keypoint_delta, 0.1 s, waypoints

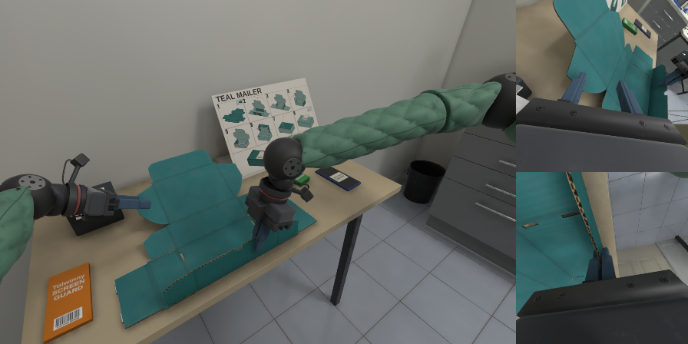R -11 449 404, -29 94 -19, 56 0 -83, 3. L -303 396 492, 65 52 55, 74 -28 -61, 56. Base. Camera 504, -1 54 84, 100 2 0

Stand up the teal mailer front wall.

R499502502506500492501499499 L500500489491494525483500509 B500500500
